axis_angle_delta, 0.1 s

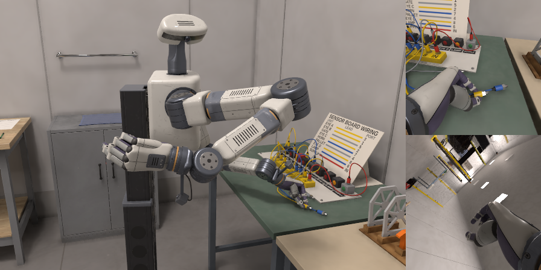R -99 -525 453, -76 60 25, -60 -79 8, 12, tips 15 28 125, 15 66 125, 6 44 74, -10 40 66, -22 39 59. L 572 -29 17, 38 -48 -79, -78 -63 0, 5, tips 16 -28 125, 16 -53 126, 6 -44 64, -10 -41 57, -21 -41 52. Base. Camera 58 -1311 710, 6 96 -29, 100 -7 0

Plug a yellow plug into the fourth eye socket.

right gripper: 1.2; thumb: 0.0 0.0 0.0; index: 0.0 0.0 0.0; middle: 0.0 0.0 0.0; ring: 0.0 0.0 0.0; little: 0.0 0.0 0.0
left position: 0.0 0.2 2.6; rotation: 0.88 -0.05 -0.47 3.2; gripper: 0.0; thumb: 0.0 -1.6 -0.4; index: 0.3 1.6 -0.6; middle: 0.0 -0.1 -0.2; ring: -0.1 -0.1 -0.1; little: 0.0 0.0 0.0
base: 0.0 0.0 0.0
